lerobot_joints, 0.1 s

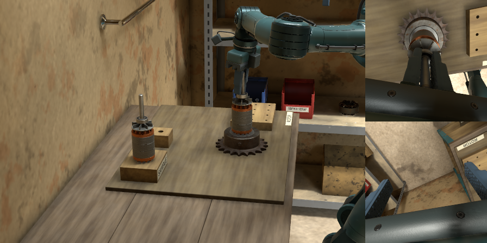R joints 147 54 -108 124 -47 98 -113, 288 -202 1195, 0 0 -100, 0 100 0, 110. L joints 107 60 -105 117 -87 82 47, 424 249 1010, 11 -2 -99, -15 -99 0, 15. Torso joints 412. Base. Camera -180 1789 1579, 42 -82 -38, -89 -45 -2
{"right_j1.pos": 147.2, "right_j2.pos": 54.0, "right_j3.pos": -107.5, "right_j4.pos": 123.6, "right_j5.pos": -46.7, "right_j6.pos": 97.6, "right_j7.pos": -112.8, "right_grip.pos": 100, "left_j1.pos": 107.2, "left_j2.pos": 60.2, "left_j3.pos": -104.9, "left_j4.pos": 116.7, "left_j5.pos": -87.0, "left_j6.pos": 81.8, "left_j7.pos": 46.9, "left_grip.pos": 14, "t1.pos": 411.7, "forward.pos": 0.0, "left.pos": 0.0, "turn_left.pos": 0.0}

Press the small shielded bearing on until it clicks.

{"right_j1.pos": 146.9, "right_j2.pos": 53.6, "right_j3.pos": -107.6, "right_j4.pos": 123.1, "right_j5.pos": -46.8, "right_j6.pos": 97.5, "right_j7.pos": -113.0, "right_grip.pos": 100, "left_j1.pos": 105.2, "left_j2.pos": 60.0, "left_j3.pos": -105.9, "left_j4.pos": 116.3, "left_j5.pos": -88.6, "left_j6.pos": 79.9, "left_j7.pos": 46.8, "left_grip.pos": 14, "t1.pos": 410.7, "forward.pos": 0.0, "left.pos": 0.0, "turn_left.pos": 0.0}
